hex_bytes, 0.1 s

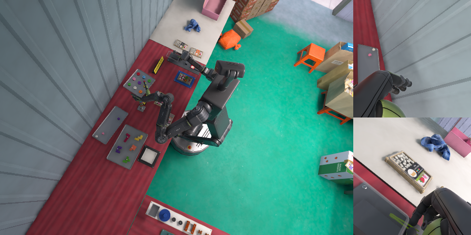R 299 1753 1239, -8 100 4, 29 -2 96, 0, tips 18 36 106, 19 54 107, 6 44 66, -9 40 59, -21 40 54. L -69 1337 667, -59 18 79, 68 -42 60, 96, tips 15 12 123, 21 -106 124, 4 -106 125, -13 -107 122, -28 -104 102. Base. Camera 1761, 13 93 33, 99 -14 0

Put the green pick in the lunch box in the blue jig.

7E28487D5800800800FF68008008008008008008008008008008008008008008008008067FE800800800000800800800800800800800800800800800800800800800800800800
